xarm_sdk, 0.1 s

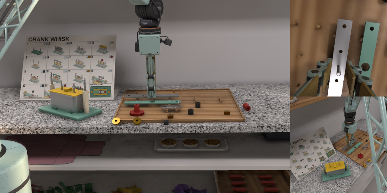R 198 -761 51, 0 0 -100, -77 64 0, 33. Base. Camera -1131 209 492, 79 -55 -27, -58 -81 -3
arm.set_servo_cartesian([198.1, -761.5, 50.6, -179.9, -0.1, -129.8])
arm.set_gripper_position(160)
base.move(0.0, 0.0, 0.0)

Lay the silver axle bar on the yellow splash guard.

arm.set_servo_cartesian([208.7, -732.9, 73.0, -180.1, -0.1, -132.9])
arm.set_gripper_position(0)
base.move(0.1, 0.0, 0.0)
